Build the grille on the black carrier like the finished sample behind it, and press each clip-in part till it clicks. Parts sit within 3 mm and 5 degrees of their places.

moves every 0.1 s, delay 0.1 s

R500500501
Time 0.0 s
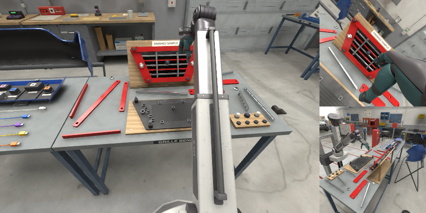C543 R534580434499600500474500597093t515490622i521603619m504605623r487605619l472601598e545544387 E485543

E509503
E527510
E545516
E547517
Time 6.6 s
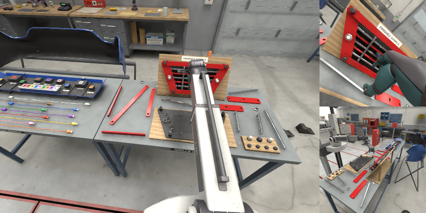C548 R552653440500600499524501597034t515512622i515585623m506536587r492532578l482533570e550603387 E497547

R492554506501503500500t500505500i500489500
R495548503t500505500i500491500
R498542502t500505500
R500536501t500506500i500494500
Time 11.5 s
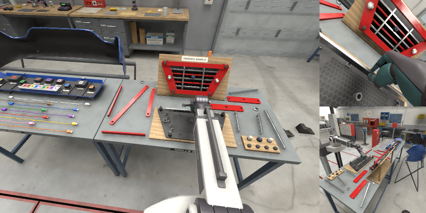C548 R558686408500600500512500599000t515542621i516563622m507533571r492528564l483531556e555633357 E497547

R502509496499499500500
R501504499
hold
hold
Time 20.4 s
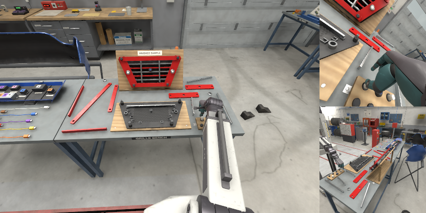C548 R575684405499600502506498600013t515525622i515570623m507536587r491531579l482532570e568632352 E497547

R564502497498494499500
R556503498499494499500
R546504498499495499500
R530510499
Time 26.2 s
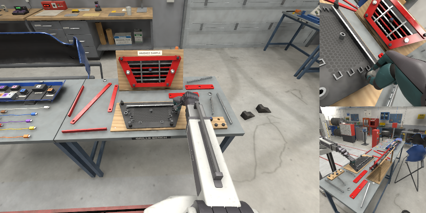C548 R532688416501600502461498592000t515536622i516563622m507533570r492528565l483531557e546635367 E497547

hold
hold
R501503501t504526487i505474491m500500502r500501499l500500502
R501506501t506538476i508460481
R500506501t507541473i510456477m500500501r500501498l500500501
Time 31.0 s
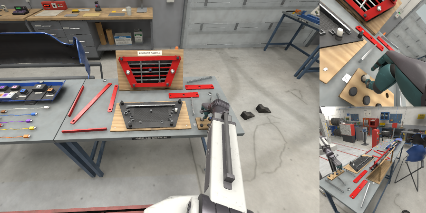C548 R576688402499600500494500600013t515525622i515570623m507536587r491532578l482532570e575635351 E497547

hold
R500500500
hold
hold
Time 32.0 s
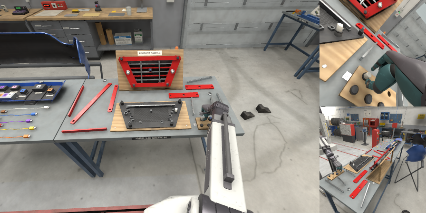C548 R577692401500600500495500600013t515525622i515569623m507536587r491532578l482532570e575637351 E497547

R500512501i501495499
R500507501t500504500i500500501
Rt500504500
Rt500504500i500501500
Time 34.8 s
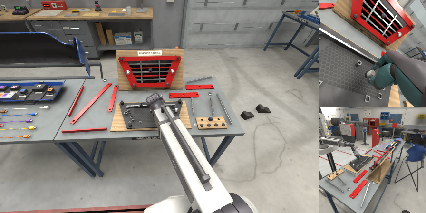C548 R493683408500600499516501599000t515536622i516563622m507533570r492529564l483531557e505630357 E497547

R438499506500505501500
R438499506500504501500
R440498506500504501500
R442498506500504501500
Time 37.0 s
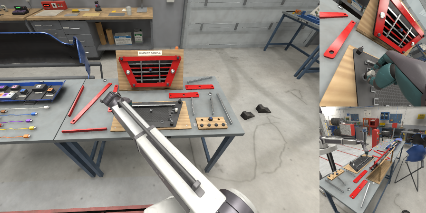C548 R441686413499600499530501596000t515536622i516563622m507533570r492529564l483531557e454633367 E497547

R501503499502500500500
R501504499
R501504500
R501504501
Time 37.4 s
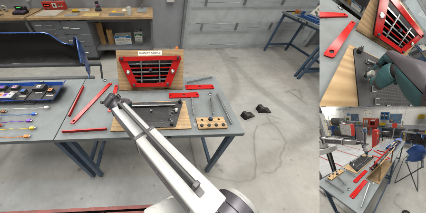C548 R441687412499600501530500596000t515536622i516563622m507533570r492529564l483531557e454635365 E497547

R501504501
hold
hold
hold
R501502500t503525488i505474491m500500501r499500500l501500502
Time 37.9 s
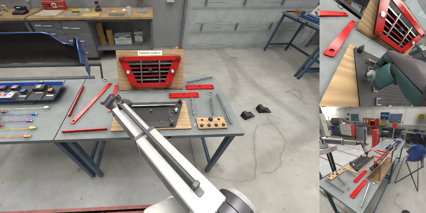C548 R441689412500600501530500596000t515536622i516563622m507533570r492529564l483531557e454636366 E497547

R501505500t506538477i508460480m500500502
R501506501t507541473i510456476m500500501r499500499l501500501
R501506501m500500499
R501507501
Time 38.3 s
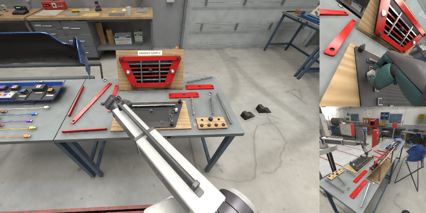C548 R441690412499600501530499596000t515537621i516563622m507533572r492529565l483531557e454637366 E497547

R501509501t506539474r500500498
R501511501i509455476
R501513501t507539474i510456477
hold
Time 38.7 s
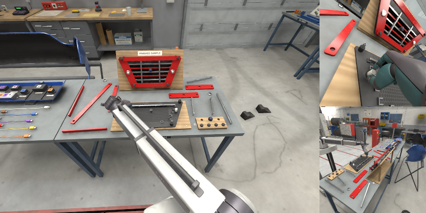C547 R441691413499600502530499596000t515538621i516564622m507533571r492529565l483531557e453639366 E497547

hold
R501506504
R501501505
R501498504
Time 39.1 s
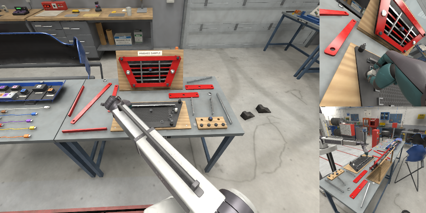C547 R441691413500600501530499596000t515538621i516563622m507533571r492529565l483531557e453638366 E497547

R501497504
R501497504
R501497503
hold
Rt507541472i509457477l501500500
hold
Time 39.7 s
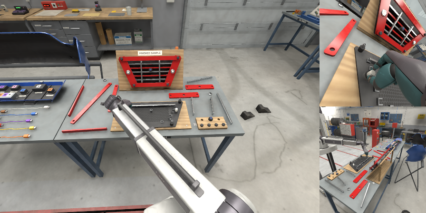C548 R441690412500600500530500595000t515537621i516563622m507533570r492529564l483531557e453637366 E497547

R501498503
R501498502t505533481i506466485l500501500
R502499502t502512495i502488497r500500499l500500501
R502500501t500499500i500501500r500500501l500500501
hold
Rt499500500l501500500
Ri500501500r500500499
R501500501t500498499i500503500r500500499
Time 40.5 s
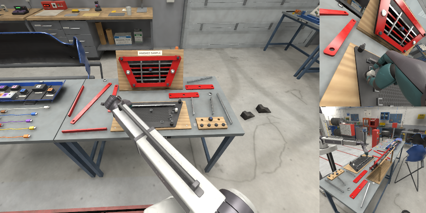C548 R442690412499600501530500596000t515534622i516565622m507533570r492529565l483531557e454638366 E497547

Rt499493499i499508500m500500504r500500503l500500504
Rt500489499i499508500m500501506r499501507l500500505
R501497501t500492500m500502511r499501505l500501509
R499486500t501497501i500501501m500502507r499500503l500501506
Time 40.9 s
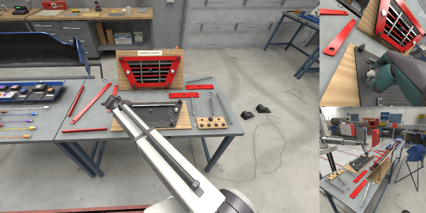C548 R442690412500600501530500596012t515526621i515572622m507533575r492529570l483531561e454638366 E497547

R495476497500499501500t500502501i500501500m499503510r499502507l499502509
R480478489500496500500t500505501i500497500
R463485481500493500500i500494499
R453496476500492500500t500504499i500490499m500500501l501500501
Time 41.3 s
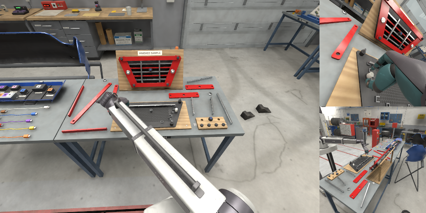C548 R435682409499600501526499597012t515527622i515572623m506536586r491531578l481532570e451631363 E497547

R450504475500491500500t502517494i503478496m500499497r501499497l501500498
R450507475500491500500t500501500i500502500m500499500r501500500l501500501
R449508474499491500500t499497501i499504501m500500501
R450508474499491501500t499492503i499509502r500500501
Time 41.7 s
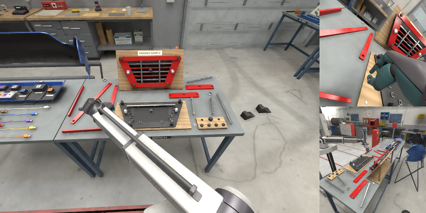C548 R413684397500600501513499599000t516535620i516561622m506536586r492531578l482532570e435631354 E497547

R450507474500491501500
R451507475500491500500i500501500
R454507477499491500500t500499500
R459507479499492501500
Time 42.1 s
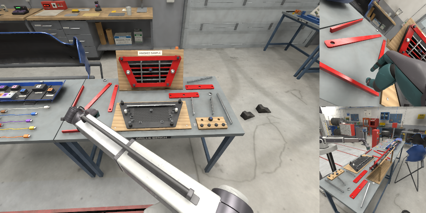C548 R390687386500600501499499600007t515529622i516566623m506536587r492531579l482532571e418634345 E497547

R468508483500494501500
R480512490
R491514496500498501500
R498509499
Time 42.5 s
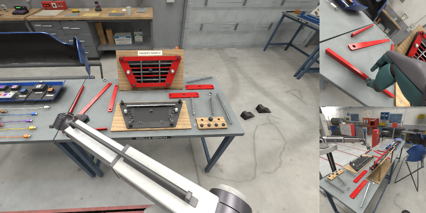C548 R378692379500600501492499600007t515529622i515566623m506536587r492531579l482532571e407638339 E497547

hold
R501500501
hold
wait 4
R501506502
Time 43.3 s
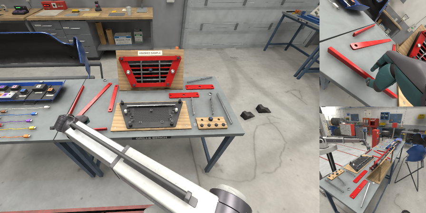C548 R378693379499600501491499600007t515529622i515566623m506536587r492531579l482532571e406640339 E497547

R501513502499501499500t500502500i500498500
R501514502t500506500i500495499
R500511501
R501506501t500505500
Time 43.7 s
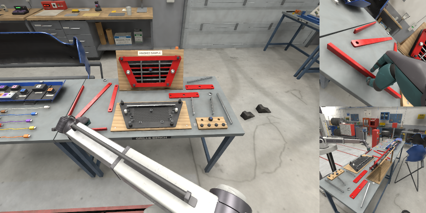C548 R378698379500600500492500600002t515533622i516563622m506536587r492531579l482532571e406644340 E497547

Rt500504500i500502501
Rt500504500
Rt500504500i500501500
Rt500505500i500497500
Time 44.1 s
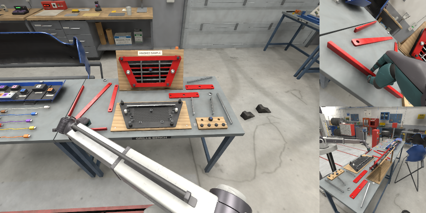C548 R378699379500600500492500600000t515538622i516564622m506536587r492531579l482532571e406645340 E497547

Rt500505500i500498500
Rt500505499i500501500
Rt500504498i500501500
Rt500508496i500495499m500499497r500499497l500500498
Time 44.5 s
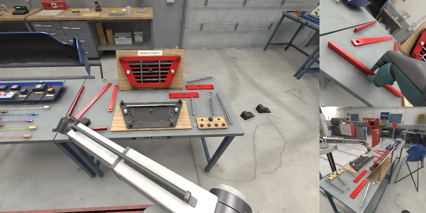C548 R378699379500600500492500600000t515540623i516563622m506537587r492531579l482532571e406645340 E497547

Rt501511495i501491498m500498496r500499496l501499496
R500497501m500498496r500499496l502499496
R500484501m500498496r500499496l502500496
R502469501m500498496r500499496l502500496
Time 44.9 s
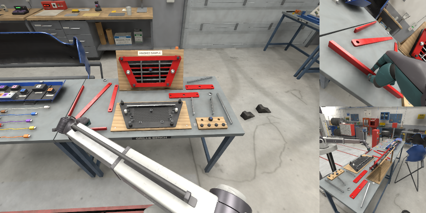C548 R378698379500600500492500600000t516541621i516562622m506536585r492530575l483531567e406645340 E497547

R510456503m501498496r500499496l501499496
R520451506m501498496r500499496l501499496
R538466510m500498496r500499496l500499496
R554486513500501500500m500499496r500499496
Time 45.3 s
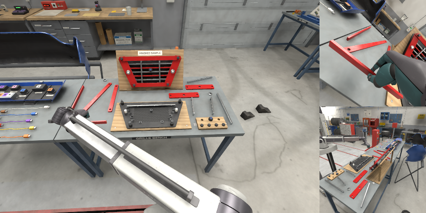C548 R384680381500600500491500600000t516541621i516562622m507535582r492529571l484530561e410630340 E497547

R562498515m500499496r500499496l500500498
R563503516t500509496m500499496r500499496
R563504516499501499500t500508497i501492498m500499496r500500496l500501499
R562504516m500499496l500501499
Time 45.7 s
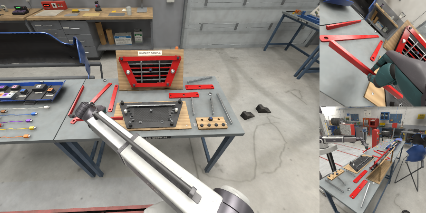C548 R410679387500600500492500600000t516542621i516562622m506534578r492528567l483530558e433627344 E497547

R562504515m501499496
R562504515m501499496r500501498
R562504516500501499500m500499496
R563504516m500499496r499501498
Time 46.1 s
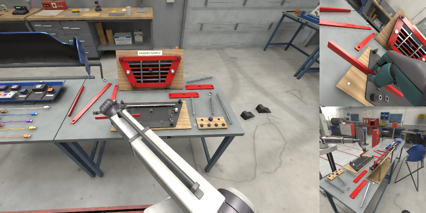C548 R437681394500600499493501600000t515541621i516562622m507534574r492529565l483531557e457629348 E497547

R563504516500501500500
R563504515500501500500
R561504515
R558504515500501499500
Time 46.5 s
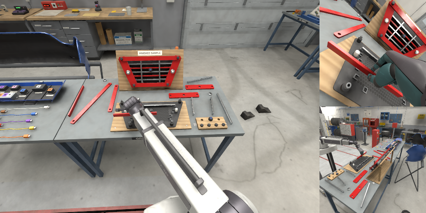C548 R465683400500600499494501600000t515541621i516562622m507533571r492529564l483531556e481630352 E497547

R553504513
R544505511
R528511507
R514515504
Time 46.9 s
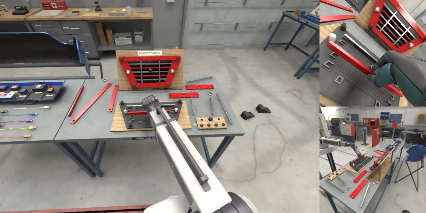C548 R485685406500600499495501600000t515541621i516562622m507533571r492529564l483531556e500632356 E497547

R505510502
hold
hold
hold
R501500501
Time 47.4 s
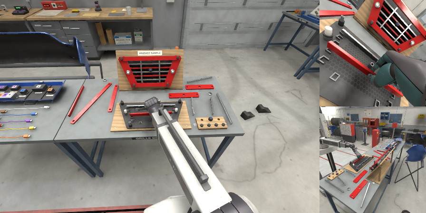C548 R487689406501600499495501600000t515541621i516562622m507533571r492529564l483531556e502635356 E497547

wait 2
R501504500502501501500
R501508499504502501500
R501507499504501501500
R501504499503501501500
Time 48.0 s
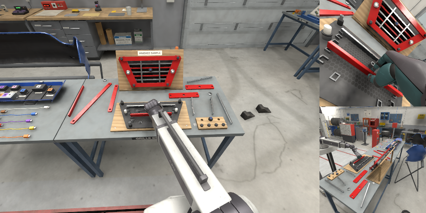C548 R487691406500600503497497600000t515541621i516562622m507533571r492529564l483531556e502637355 E497547

R501504500
R501505501501500500500
R501506501
R501506500
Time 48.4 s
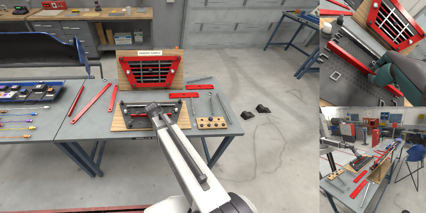C548 R488693406499600505497495600000t515541621i516562622m507533571r492529564l483531556e503640353 E497547

hold
R501501501
hold
hold
R501503500t502512495i502487497r500500499l501500502
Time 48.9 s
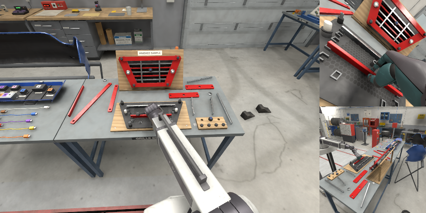C548 R487694406499600506497494600000t515541621i516562622m507533571r492529564l483531556e503641353 E497547

R501505500t504525487i505473490m500500502r500501500l501500503
R501507501t507537475i509460479
R501509501t507538474i509458477m500500501r500500499l501500501
R501510501t507540473i509458476m500500499
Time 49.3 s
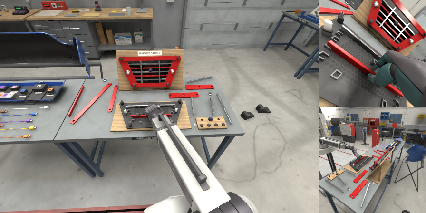C548 R487695406499600506497494600000t516542621i516561622m507533572r492530565l483531558e503642353 E497547

R501512501t507539473r500499497l501500500
R501512501t507540471m500500499
hold
hold
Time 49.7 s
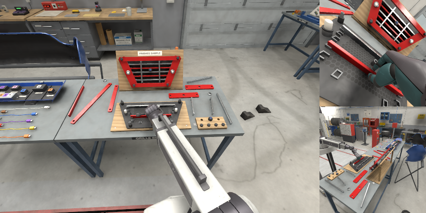C547 R487696407499600507497493600000t515544620i516562622m507533571r492529564l483531557e502643354 E497547

hold
R501506504
R500501505
R500498504
R501497504
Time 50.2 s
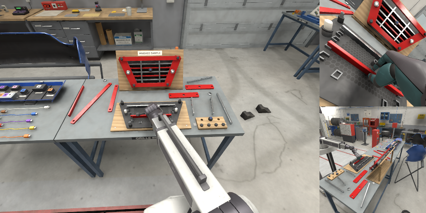C547 R487695406499600506497494600000t515543621i516561622m507533571r492529564l483531557e502642354 E497547

hold
hold
R501499502t505533480i506468485m500500499l501500500
R501500501t502512495i502488497r500500499l501500500
R501500501t500499500i499500500m500500501r500500501l500500501
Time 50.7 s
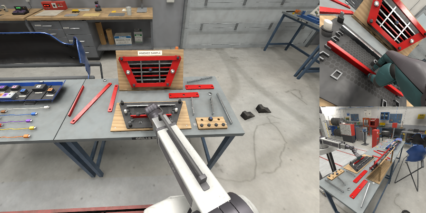C548 R487695406499600505497495600000t515542621i516561622m507533571r492529564l483531557e503642354 E497547

Rm500500501r500500501l500500501
Rt500499500i500501500r500500499
Rr500500499
Rt500498499i500502500m500500499
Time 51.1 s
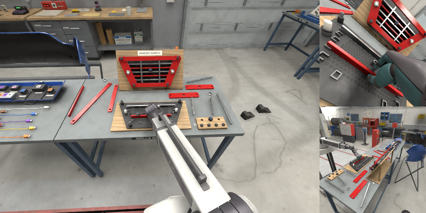C548 R487695406499600506497494600000t515540622i516563622m507533571r493529565l483531557e503642353 E497547

Rt500492499i500507500m500501503r499500503l500500502
R501501501t499487500i499507501m500499507r499501506l500500505
Rt499491501m500501507l500501510
R501501500t500496501i500501500m499500508l500501506
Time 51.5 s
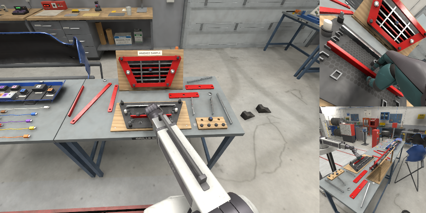C548 R487695406499600506497494600006t515530621i515570623m507533576r492529569l483530561e503642353 E497547

Ri500498500r500501503
Ri500498500m500501505r500501503l500501502
Rt500501500i500498500m500501503r500501503l500501502
R500492501500499500500i500498500m500501503r499501503l500501502
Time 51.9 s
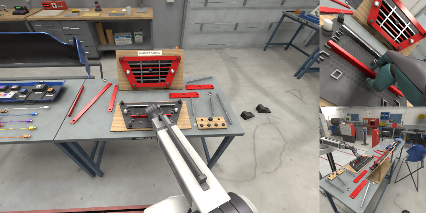C548 R487695406499600506497494600008t515528622i515568623m507534583r492530574l482532566e503642353 E497547

R499477502500498500500i500498500m500502503r499501503l500501502
R493472505499492500500l500501502
R484478509499481500500l500500504
R477487512499473500500
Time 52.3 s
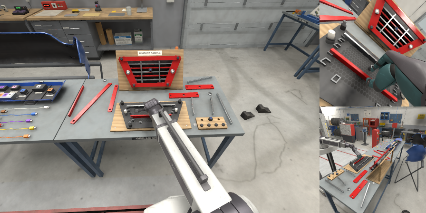C548 R485686407499600505488495599007t515529622i515566623m507536587r491532577l482533568e503636354 E497547

R475494514499470500500
R475499514499470500500
R474501514499471500500
R474501514499470500500
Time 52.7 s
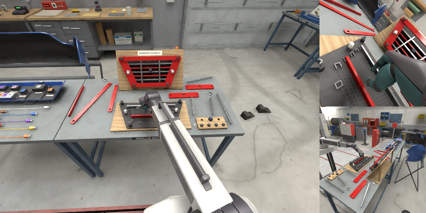C548 R473684412498600503446497584007t515529622i515566623m507536587r491532578l482532570e502632365 E497547

R474501514499470500500
R474501514499470500500
R474501514499470500500
R474500513499470500500
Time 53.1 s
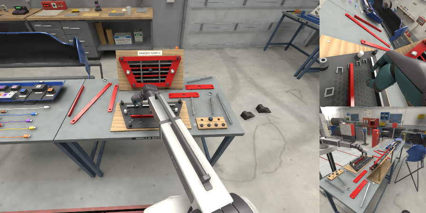C548 R461684418499600501415498552007t515529622i515566623m507536587r491532578l482532570e498632381 E497547

R474500513499471499500
R476500513499473499500
R480501511499476500500
R484501508499481500500
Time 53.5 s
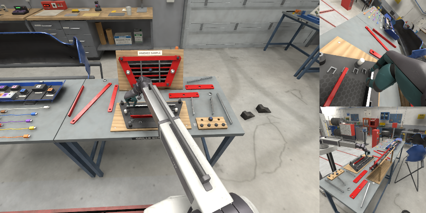C548 R450684423500600500401500512007t515529622i515566623m507536587r491532578l482532570e489632398 E497547

R488500506500487500500
R493499504500492500500
hold
R501500501
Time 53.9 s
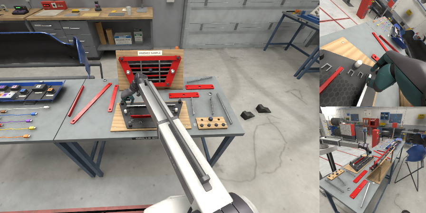C548 R445684425500600500400500494007t515529622i515566623m507536587r491532578l482532570e483632407 E497547

R502500501500500500500
hold
R501500500 B501502500
B502508500
B505516500
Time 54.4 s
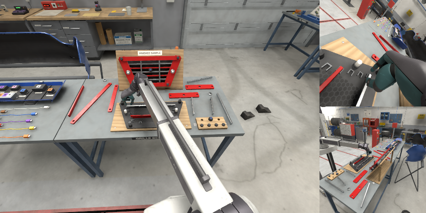C548 R445684425500600500400500494007t515529622i515566623m507536587r491532578l482532570e483632408 E497547

B508524500
B511532500
B513539499
B515546499
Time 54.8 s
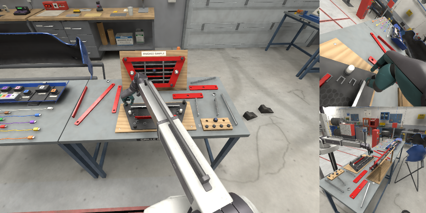C548 R445684425500600500400500494007t515529622i515566623m507536587r491532578l482532570e482632408 E497547

B518552500
B519556500
B520560499
B521564499
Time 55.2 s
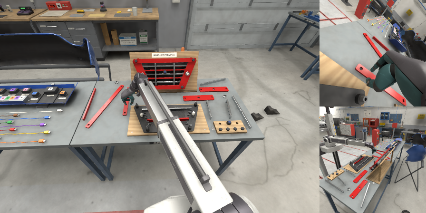C548 R445684425500600500400500494007t515529622i515566623m507536587r491532578l482532570e483632408 E497547

B522564500
B522566500
B522565499
B521563499
